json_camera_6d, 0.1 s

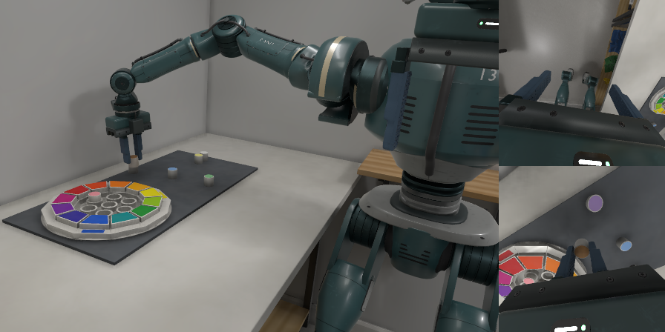R -323 -25 1089, 0 93 37, 64 -28 71, 27. L 191 -15 358, -7 94 32, -85 -23 48, 110. Base. Camera 1215, 7 -94 -32
{"right": {"position": [-0.323, -0.025, 1.089], "rotation": [-0.768, -0.234, 0.596, 0.641, -0.284, 0.713], "gripper": 0.027}, "left": {"position": [0.191, -0.015, 0.358], "rotation": [-0.522, 0.243, -0.817, -0.850, -0.226, 0.476], "gripper": 0.110}, "base": [0.000, 0.000, 0.000]}

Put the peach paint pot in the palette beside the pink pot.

{"right": {"position": [-0.326, -0.005, 1.033], "rotation": [-0.690, -0.261, 0.675, 0.723, -0.281, 0.631], "gripper": 0.000}, "left": {"position": [0.192, -0.015, 0.358], "rotation": [-0.522, 0.243, -0.817, -0.850, -0.226, 0.476], "gripper": 0.110}, "base": [0.000, 0.000, 0.000]}
